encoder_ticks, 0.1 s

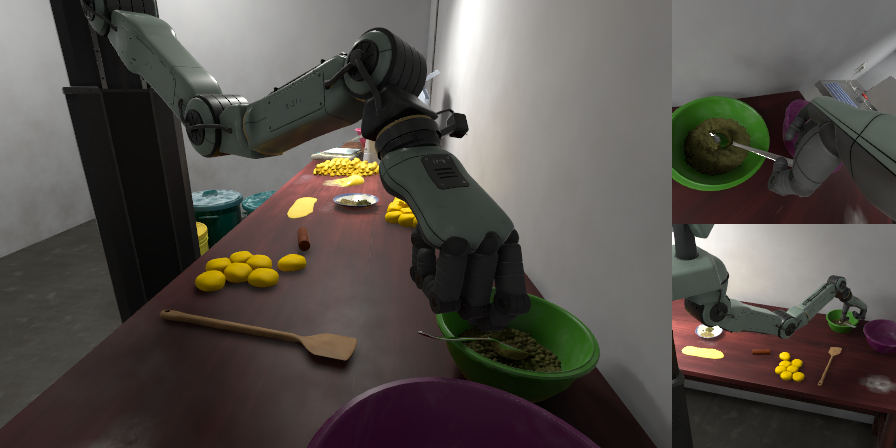R joints -12 51 58 -16 -75 25, 867 124 109, 1 -1 -100, 97 -24 1, 20, tips 22 29 129, 22 84 131, 8 52 90, -13 49 79. Torso joints 575. Camera 1042 -155 316, -75 56 -34, 60 80 -1
1915,2629,2702,1863,1198,2335,20,22,29,129,22,84,131,8,52,90,-13,49,79,575

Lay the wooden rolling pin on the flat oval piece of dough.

1915,2627,2698,1862,1204,2337,21,22,29,129,22,84,131,8,52,89,-13,49,80,600
